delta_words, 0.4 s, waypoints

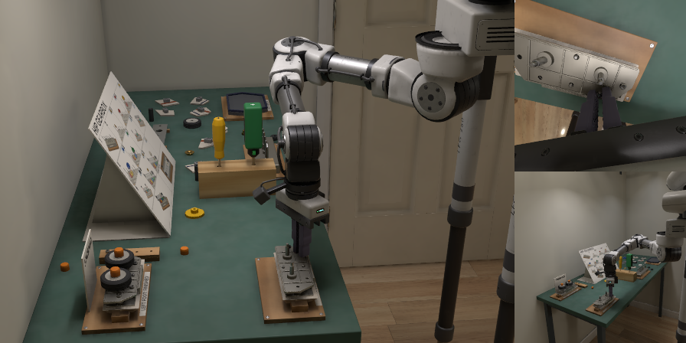R 78 715 1224, 0 100 0, -56 0 83, 8. Base. Camera 781, -1 41 91, 100 1 0

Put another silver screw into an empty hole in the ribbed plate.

R up 6 open 15 B500500500
